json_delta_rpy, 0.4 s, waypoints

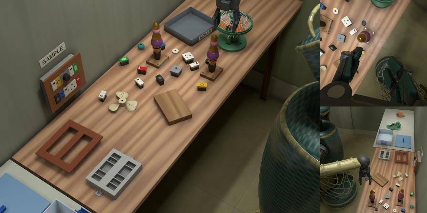R 594 -383 307, 0 0 -100, -97 -25 0, 59. Camera -86 901 1396, 42 -53 -73, -80 -60 -3

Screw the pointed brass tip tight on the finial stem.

{"done": true}
